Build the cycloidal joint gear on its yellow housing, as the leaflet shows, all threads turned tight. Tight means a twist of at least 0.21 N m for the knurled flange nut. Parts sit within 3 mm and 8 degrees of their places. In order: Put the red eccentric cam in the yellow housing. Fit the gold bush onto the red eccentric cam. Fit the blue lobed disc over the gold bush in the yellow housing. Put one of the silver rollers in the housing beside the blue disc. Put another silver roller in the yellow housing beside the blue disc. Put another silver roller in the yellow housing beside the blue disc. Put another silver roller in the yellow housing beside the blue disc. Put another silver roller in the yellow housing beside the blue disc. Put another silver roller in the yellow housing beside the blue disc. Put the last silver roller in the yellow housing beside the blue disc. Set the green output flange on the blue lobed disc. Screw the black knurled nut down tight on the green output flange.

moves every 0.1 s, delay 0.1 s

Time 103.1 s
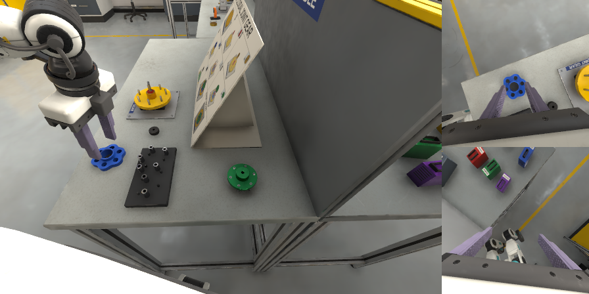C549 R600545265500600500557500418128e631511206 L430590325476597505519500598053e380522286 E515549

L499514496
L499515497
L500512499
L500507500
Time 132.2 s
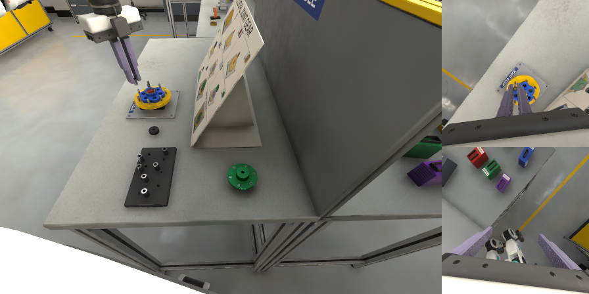C549 R600545265500600500557500418128e631511206 L436581382500600500565500576011e413520311 E515549

hold
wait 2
L500501500
hold
hold
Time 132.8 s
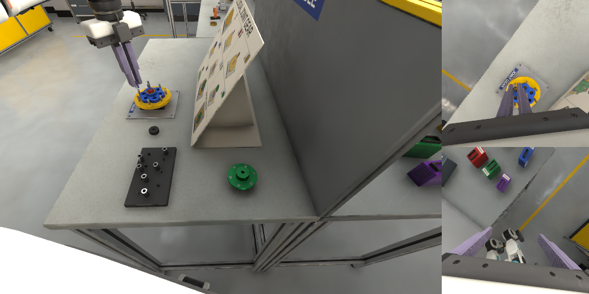C549 R600545265500600500557500418128e631511206 L436582382500600500565500576011e413520311 E515549

hold
L500502499
L500504498
L500505499
L500505500
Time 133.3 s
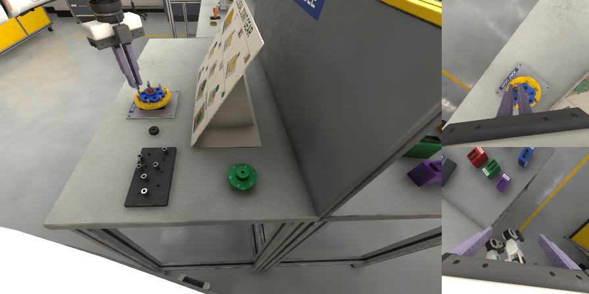C549 R600545266500600500557500418128e631511206 L436583382500600500565500576011e412521311 E515549

hold
hold
hold
L500505500
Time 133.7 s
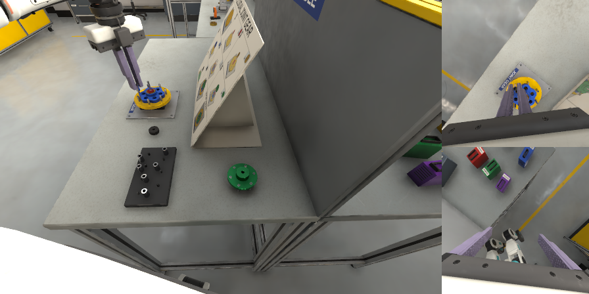C549 R600545265500600500557500418128e631511206 L436584382500600500565500576011e412521311 E515549

L500509499
L500510499
L500507500
L500504500
